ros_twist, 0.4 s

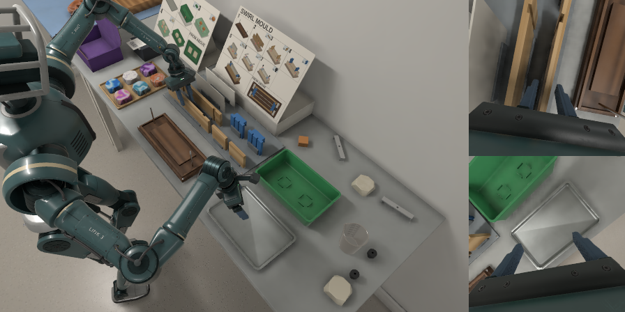R 549 -300 138, 33 -5 -94, -14 -99 0, 98. L 504 268 68, 12 -30 -95, -94 -35 0, 34. Base. Camera 355 -800 1087, 19 57 -80, 95 -31 1

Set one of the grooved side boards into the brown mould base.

right_twist: {linear: {x: 0.000, y: 0.000, z: 0.000}, angular: {x: 0.00, y: 0.00, z: 0.00}}
right_gripper: {position: 0.098}
left_twist: {linear: {x: 0.000, y: 0.000, z: -0.001}, angular: {x: 0.00, y: 0.00, z: 0.00}}
left_gripper: {position: 0.000}
cmd_vel: {linear: {x: 0.000, y: 0.000}, angular: {z: 0.000}}
